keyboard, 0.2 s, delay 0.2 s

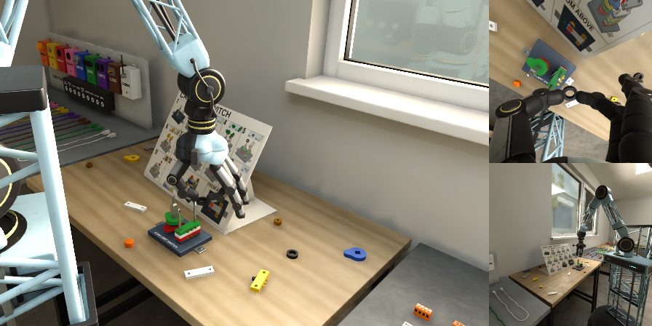R -82 509 867, 0 100 1, 99 0 -16, 18, tips 0 -23 158, 30 95 176, 0 19 160, -30 95 176. Camera 636, 1 43 90, 100 -3 0

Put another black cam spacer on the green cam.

> a26 w13 e11 x14
